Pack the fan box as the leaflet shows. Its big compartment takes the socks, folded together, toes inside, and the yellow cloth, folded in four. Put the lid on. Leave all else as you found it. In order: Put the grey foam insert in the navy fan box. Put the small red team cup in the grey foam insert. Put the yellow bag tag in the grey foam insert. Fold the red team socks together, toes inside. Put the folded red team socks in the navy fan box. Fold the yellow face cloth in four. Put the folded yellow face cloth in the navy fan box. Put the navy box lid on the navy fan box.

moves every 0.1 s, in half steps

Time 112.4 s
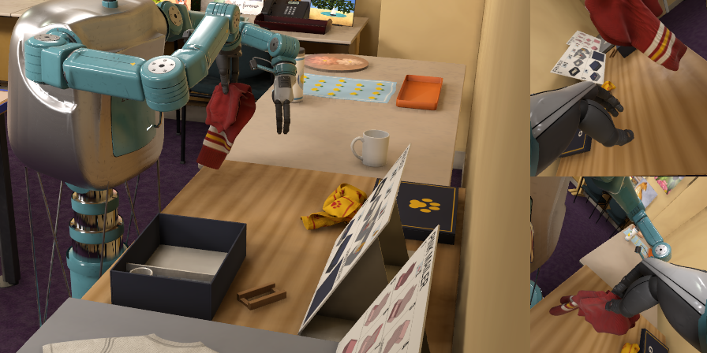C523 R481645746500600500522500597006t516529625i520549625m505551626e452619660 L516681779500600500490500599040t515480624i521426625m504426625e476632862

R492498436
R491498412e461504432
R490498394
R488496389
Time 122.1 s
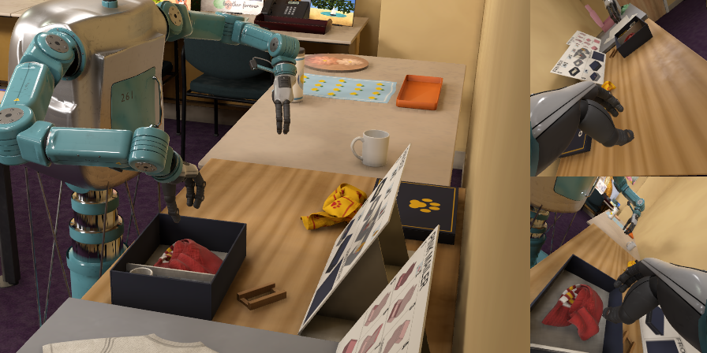C523 R464677631508599515546483587044t515517624i521576625m504576625e385634618 L516681779500600500490500599040t515480624i521426625m504426625e476632862

hold
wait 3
R505502509501506503500t500507500i500495500m500495500 L507502488498500499500t500494500i500504501m500505500
R510502522502516505500i500489500m500489500e494492498 L515504474496500498500i500509501
R521506539502528512500t500506500m500493500 L529508451493500497500t500495500i500504500m500505500
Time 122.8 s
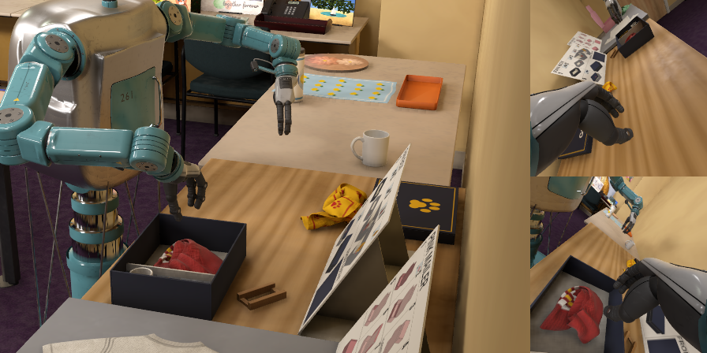C523 R465677633507599516550483585034t515522624i521571625m504571625e384634618 L517681777500600499490501599032t515476624i521430626m504430625e477635860

R529506555503540514500t500505500i500495500m500495500 L541510433491502496500t500496500i500505500m500505500
R534510564503546519500t500504500i500498500m500498500 L546512420489502495500t500499500i500503500m500501500
R535510567503550519500t500501500i500501500m499500500 L550512417488502493500t500495499i500506499m500501499
R536510569503550519500t500505499i500496499m500498499 L550514417486500492500t500499500i500502500m500501500
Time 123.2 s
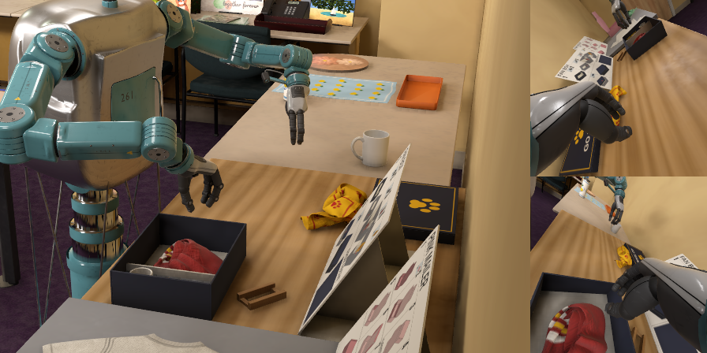C523 R472679645499599516576490565025t515526624i521566625m504566625e385634618 L527683761503600491491509599024t515473624i521435625m504433625e485648847

R535508571503550519500t500502500i500499500m500499500 L550514417486500492500t500496499i500503499m500502499
R534508568503550519500t500504499i500498500 L551514415487500495500t500500501i500498500m500501500
R534508568505552519500t501508498i500496499m500497499 L549512414487502495500m500501500
R534510568505552519500t500499500i500501500m500499500 L547512418488502493500
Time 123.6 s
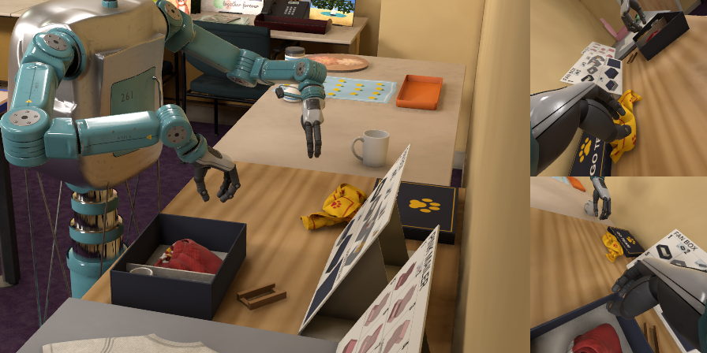C523 R479681660492598519594501534017t516531623i521563625m504565625e392636619 L537686743507598482493519598021t515471625i521436625m504434625e491655830

R535510567503552519500m500501500 L544512425488500493500
R534508564504550517500e566514519 L535508443492500494500
R532508559504546517500e565512521 L524506464495500496500
R524506547502536512500 L511502483496500498500
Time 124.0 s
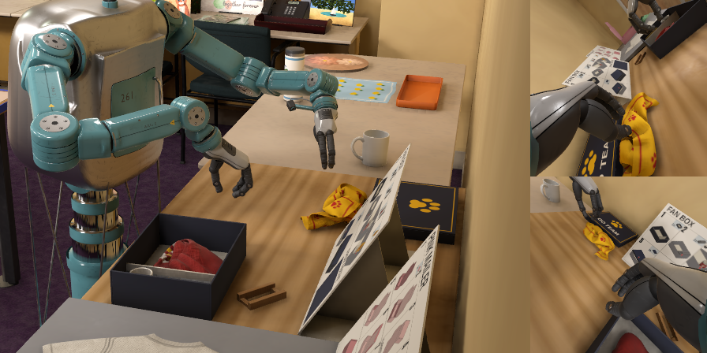C523 R486683674487596526599514500021t515529624i521565625m504565625e405639623 L545688730510597476494525597022t515472625i521435625m504435625e494657818

R516502530501524507500
R507502514
R503500503
hold
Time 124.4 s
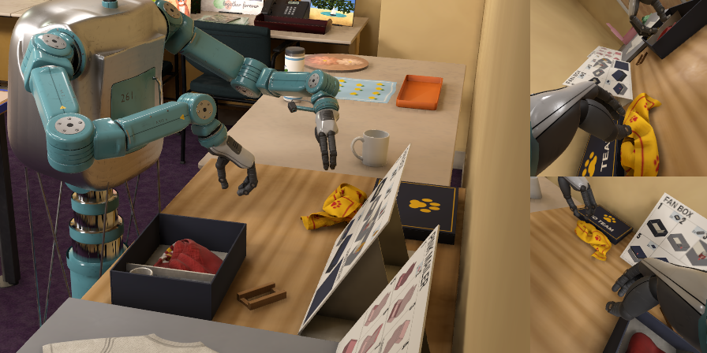C523 R488683678487595527598517489022t515528624i521565625m504566625e410640625 L545688729510596475494526596022t515472625i521435625m504435625e494658817

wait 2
B501500501
B508505508
R500502500 B520514520
R506502502499502502500 B530523532
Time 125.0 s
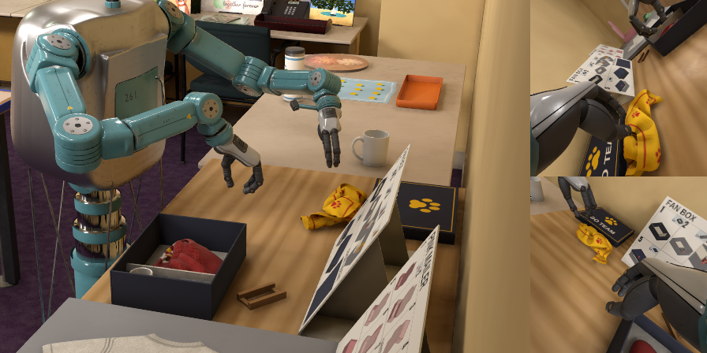C523 R494683681486595527598516492022t515528624i521565625m504566625e418640626 L549688734511596475491526596022t515472625i521435625m504435625e497658821

L507506503 B535527537
R501500503 B532525534
B522517523
B509506509
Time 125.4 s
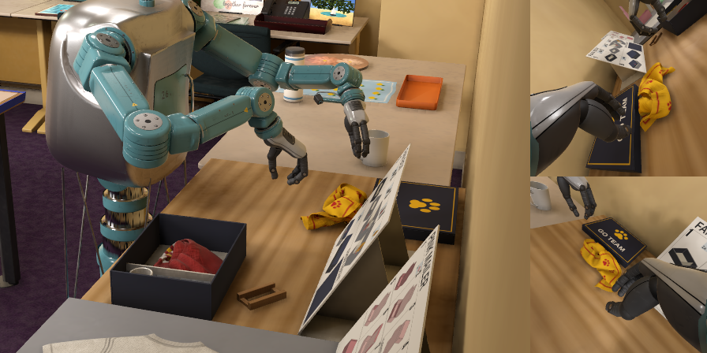C523 R518684696483595525598518501022t515528624i521565625m504566625e447640634 L568689755513596476482526595022t515472625i521435625m504435625e506658835

hold
hold
hold
hold
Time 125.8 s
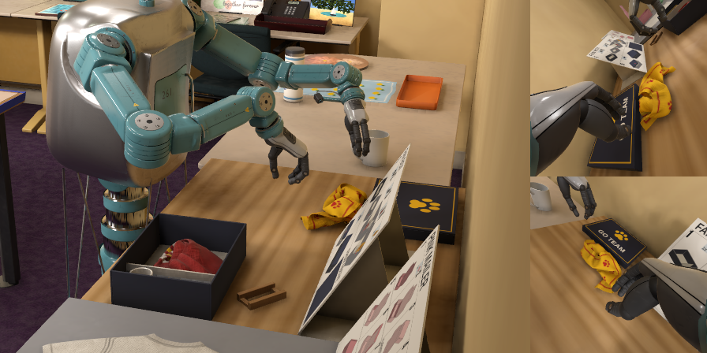C523 R517683696483595525599517501022t515528624i521565625m504566625e447640634 L568688754513596476482526595022t515472625i521435625m504435625e506658835

hold
hold
hold
hold
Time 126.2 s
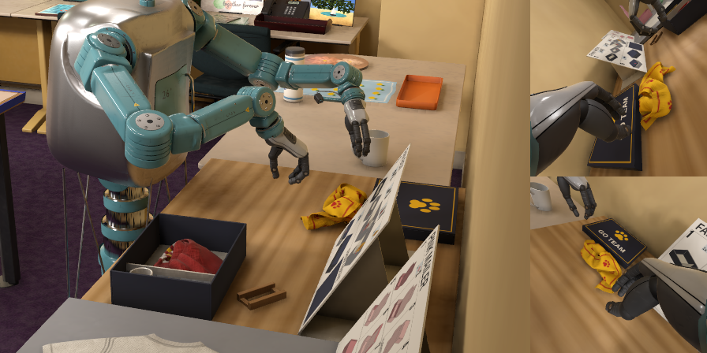C523 R517683696483595526599517501022t515528624i521565625m504566625e447640634 L568688754513596476482526595022t515472625i521435625m504435625e506658835

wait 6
R499500502
hold
hold
hold
L495504487494504500500t500501499i500499500m500499500
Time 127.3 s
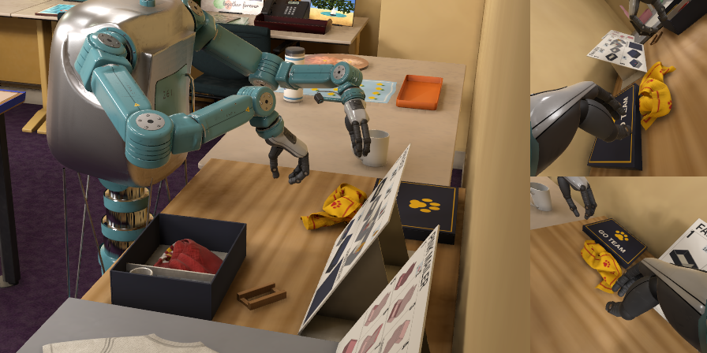C523 R517683696483595526598517501022t515528624i521565625m504566625e447640634 L568688754513596476482526595022t515472625i521435625m504435625e506658835

L491508470488510497500
L483514443480520496500
L475518420472528495500
L471524408466532494500
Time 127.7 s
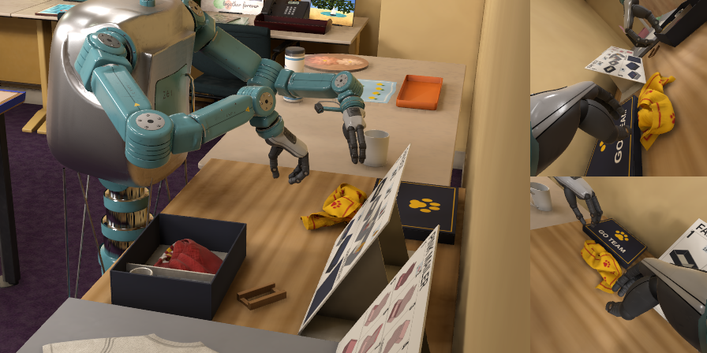C523 R517683696483595525598517501022t515528624i521565625m504566625e447640634 L564691743511592462495539592023t515472624i521434625m504434625e506662828

L474526407466530494500
L478534422472524495500
L486540440482516497500
L495544459492508499500
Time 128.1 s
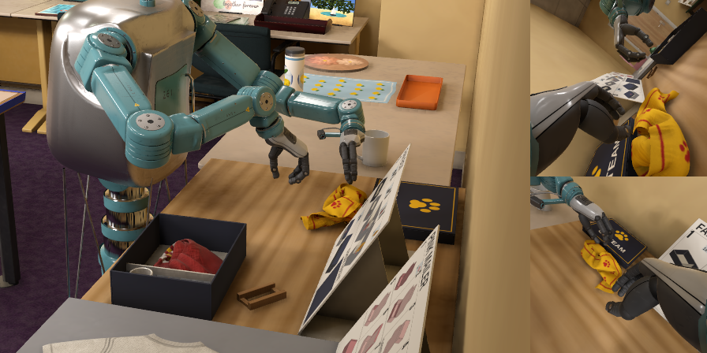C523 R517683696483595525598517501022t515528624i521565625m504566625e447640634 L559697726505582443512557582024t515472624i521434625m504434625e504666811

L502544470
L503540477
L501532481
L500522485
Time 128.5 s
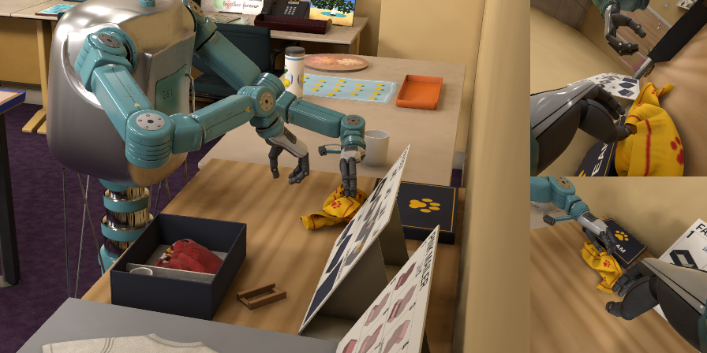C523 R517683696483595525599517501022t515528624i521565625m504566625e447640634 L559705720504581441513558581024t515472624i521434625m504434625e505665802

L500514489
hold
hold
hold
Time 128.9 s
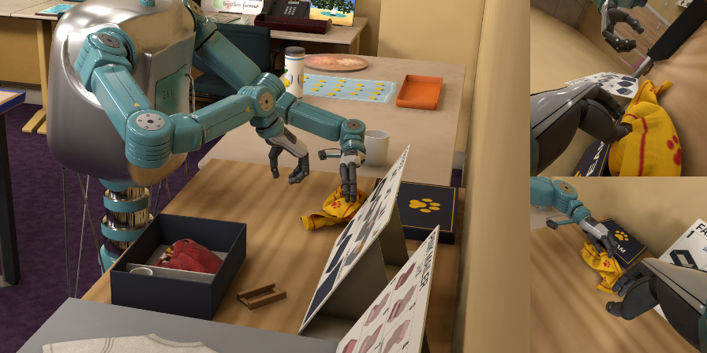C523 R517683696483595526599517501022t515528624i521565625m504566625e447640634 L560707719505581442513557581024t515472624i521434625m504434625e505664800

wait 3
Lt500496500i500504500m500504500
hold
Li500505500m500504500
Lt500497500i500505500m500504500
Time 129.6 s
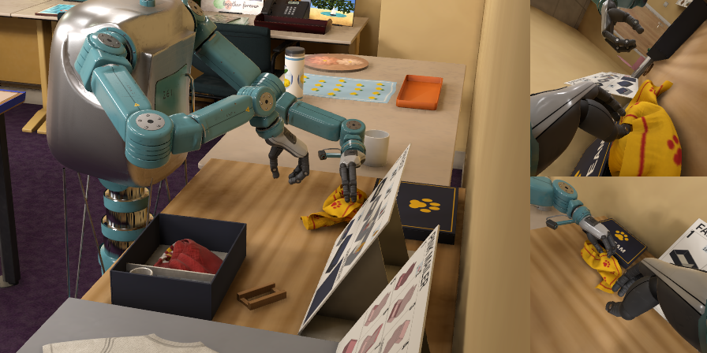C523 R517683696483595526598517501022t515528624i521565625m504566625e447640634 L559707719505581442513557581016t515469624i521438625m504438625e505664800

Li500505500m500504500
Lt500497500i500505500m500505500
Lt500497500i500505500m500505500
Lt500497500i500505500m500505500
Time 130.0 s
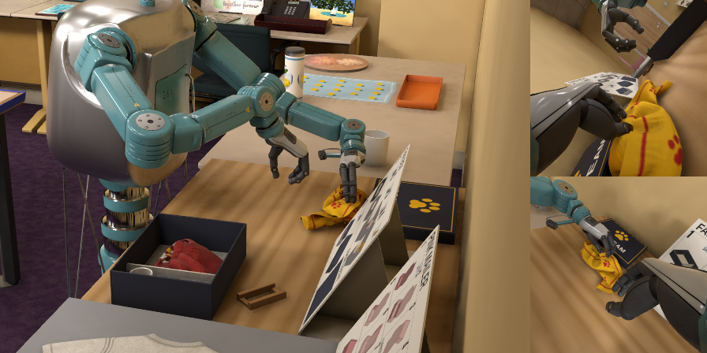C523 R517683696483595526598517501022t515528624i521565625m504566625e447640634 L559707719505581442513557581007t515466624i521444626m504443625e505664800

Lt500497500i500506500m500505500
Lt500497500i500506499m500505500
Lt500496501i500506499m500505500
Li500505499m500505500
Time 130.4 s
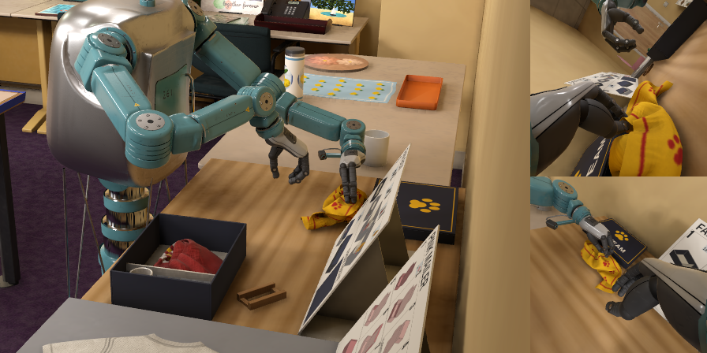C523 R517683696483595526598517501022t515528624i521565625m504566625e447640634 L559707719505581442513557581000t515463625i521449626m504449626e505664800

Lt500494500m500504500
Lt500491499
Lt500492498m500502499
Lt501488496i499507498m500504498
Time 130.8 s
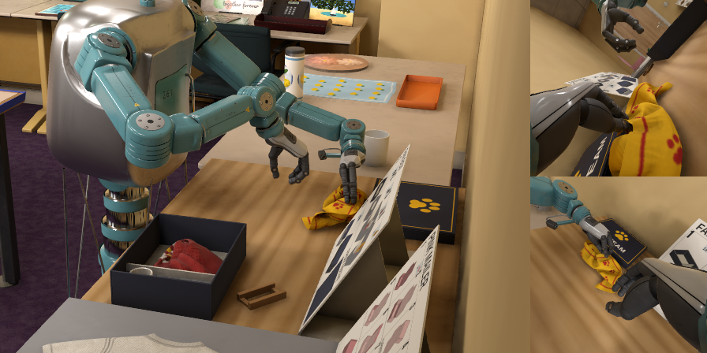C523 R517683696483595526598517501022t515528624i521565625m504566625e447640634 L559707719505581442513557581000t515463626i521450625m504451626e505664800

Lt501485495i499509497m500505497
hold
hold
L502502501
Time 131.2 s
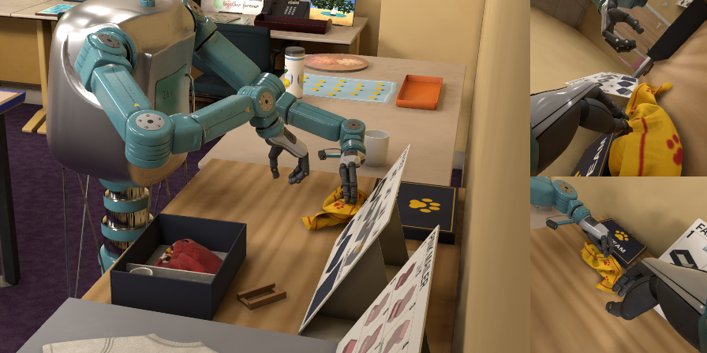C523 R517683696483595526599517501022t515528624i521565625m504566625e447640634 L559707719504581442513557581000t514461625i522452625m504452626e505664800

hold
hold
hold
R501502503496506494500t500498500i500502500m500502500 L500492500
R502508505491514490500 L501480503
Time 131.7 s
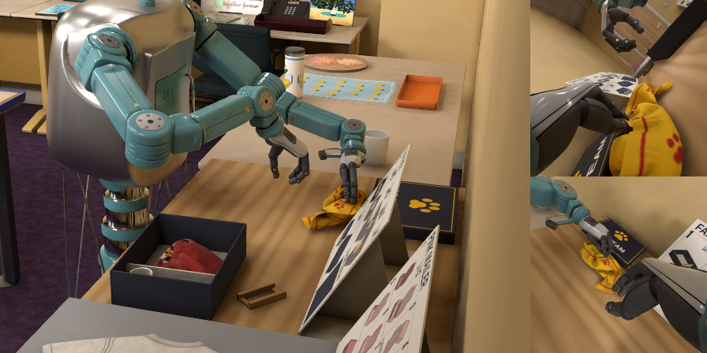C523 R517684696485596525599516499023t515528624i521566625m504566625e447641634 L560707719505581442513557581000t514461625i522452625m504452626e505664800

R502518512482524482500 L506464507
R505524515475534472500 L507452509
R507526520473540467500 L509442510
R509528521472542464500 L510438508
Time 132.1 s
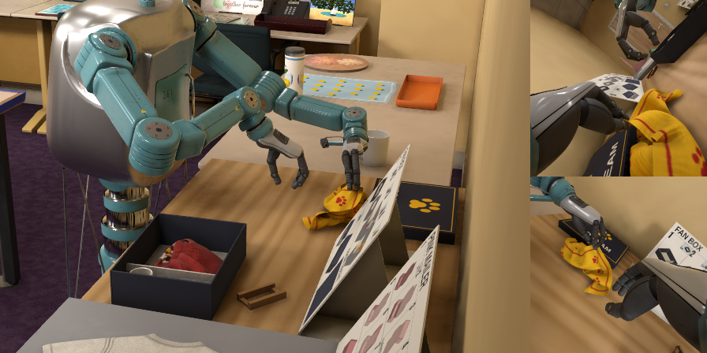C523 R519688698506599510597497476025t515527624i521567625m504568625e450647639 L561697720505581442513557581000t514461625i522452625m504452626e506664805

R510530522470542464500 L512438507503500499500
R510530522470542464500 L512438507504500500500e519476521
R510530522470542464500 L512440507506500500500
R509528521473540467500 L515444506507500499500
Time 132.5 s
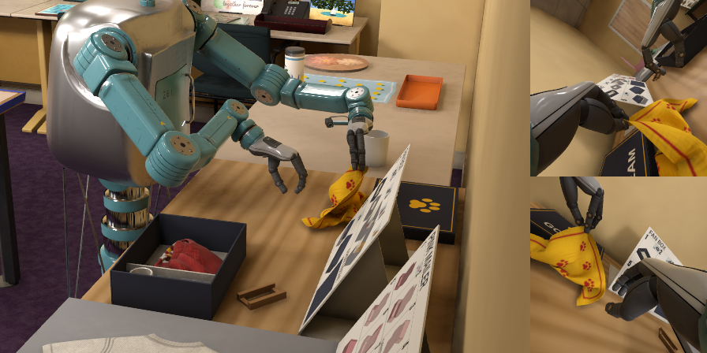C523 R522694702530594484581466452026t515527624i521567625m504568625e458659654 L564685722505583444513555583000t514461625i522452625m504452626e510659809

R506520516478530474500 L511458505506500500500
R504514510485518483500e518514544 L507472503504500500500
R502506505492508492500 L504488502
R502502501
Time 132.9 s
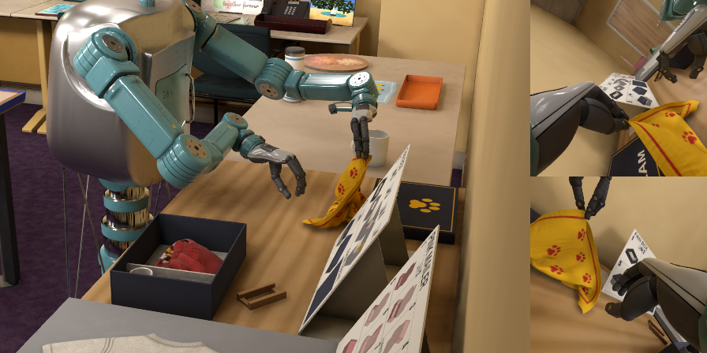C523 R523697704539586468567450446026t515527624i521567625m504568625e462663664 L565678723505585447513552585000t514461625i522452625m504452626e512656809

hold
hold
hold
hold
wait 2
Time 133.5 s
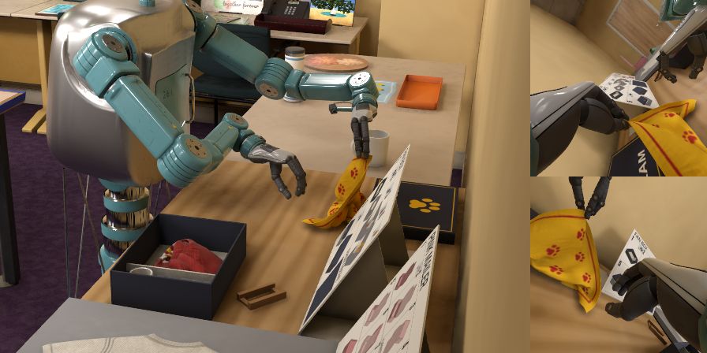C523 R523697704539587468567450446026t515527624i521567625m504568625e462663664 L565678723505585447513552584000t514461625i522452625m504452626e512656809

hold
hold
R503506497500492500500
R508512492499482497500
R513520484499466497500
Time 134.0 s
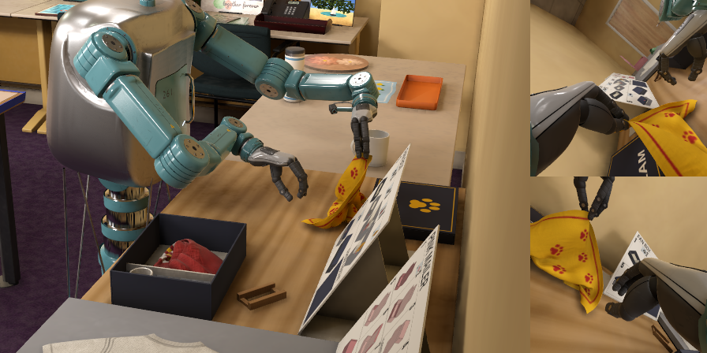C523 R525699703543586472571449452026t515527624i521567625m504568625e460663661 L565678723505585447513552584000t514461625i522452625m504452626e512656809

R518528477498452495500
R520534474498446495500e461464423
R518538477500448496500e465464433
R516542483499462497500e474478459 L500500500
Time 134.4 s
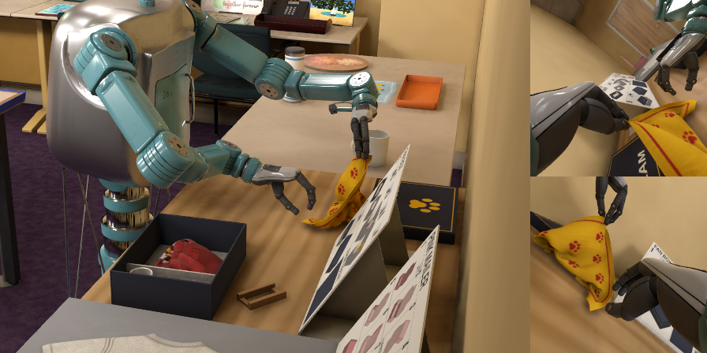C523 R529706698553584487582446481026t515527624i521567625m504568625e453657647 L565678723505585447513552584000t514461625i522452625m504452626e512656809

R513544490500476500500e485496485
R512536498e497506501
R514526502e504508510
R520514504501500498500e510506513
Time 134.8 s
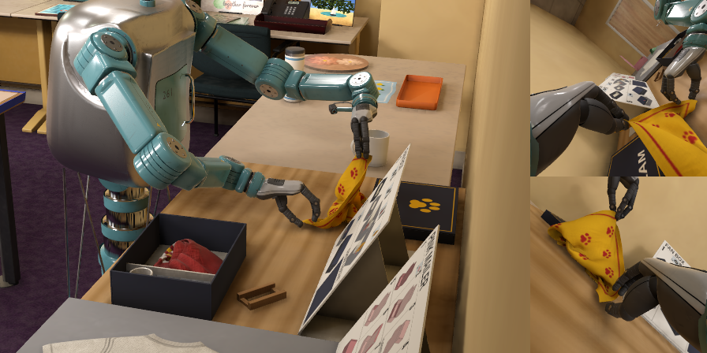C523 R532713698553584491583446487026t515527624i521567625m504568625e452657646 L565678723505585447513552584000t514461625i522452625m504452626e512656809

R522504505
R516500502
R513500501
Rt500499501
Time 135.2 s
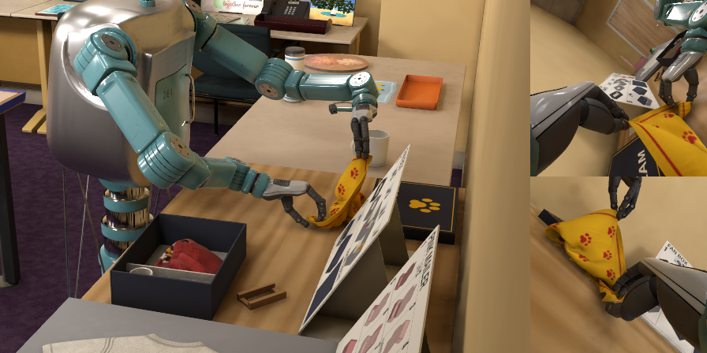C523 R535713699554584491583446486025t515527624i521567625m504568625e454657648 L565678723505585447513552584000t514461625i522452625m504452626e512656809

hold
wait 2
R503502503t500503500i500498500m500498500
R504500506t500505500i500496500m500496500
Rt500505500m500496500
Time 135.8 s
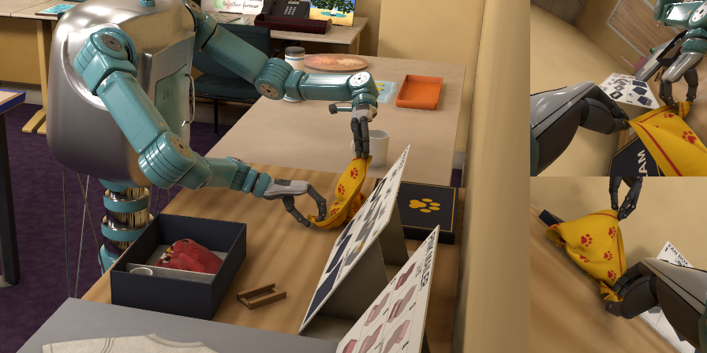C523 R536713699554584491583446486021t515529625i521565625m504566625e454657649 L565678723505585447513552584000t514461625i522452625m504452626e512656809

R502500501t500505500i500496500m500495500
Rt500505500i500496500m500495500
Rt500505500i500496500m500495500
Rt500505500i500496500m500495500
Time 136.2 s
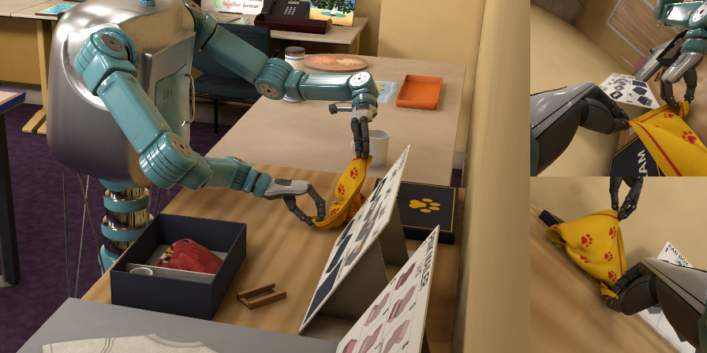C523 R536713700554584491583445486009t515535625i521560625m504560625e454657649 L565678723505585447513552584000t514461625i522452625m504452626e512656809

Rt500505500i500496500m500495500
Rt500505500i500496500m500495500
Rt500505500i500495500m500495500
Rt500506500i500495500m500495500
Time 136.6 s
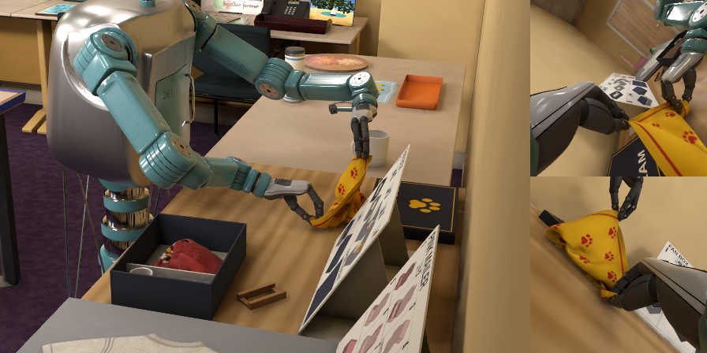C523 R536713700554584491583445486000t515540625i521556626m504555626e454657649 L565678723505585447513552584000t514461625i522452625m504452626e512656809

Rt500506499i500494499m500494499
Rt500503499i500493499m500493499
Ri500492498m500493498
Rt500509497i499495498m501496498
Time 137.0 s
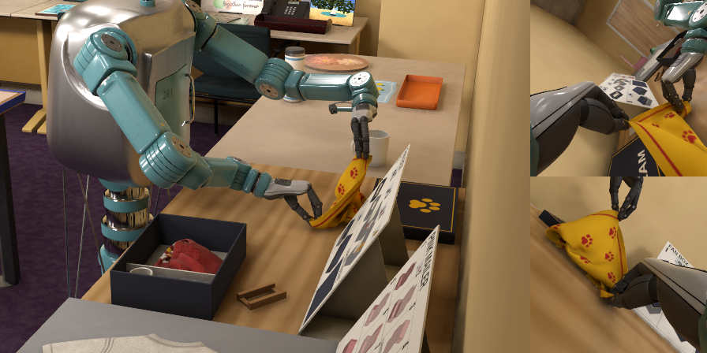C523 R536713700554584491583445486000t515537626i522553626m503551627e454657649 L565678723505585447513552584000t514461625i522452625m504452626e512656809

Rt500515496i499494497m501496497
Rt500517495i499493497m501495497
hold
hold
hold
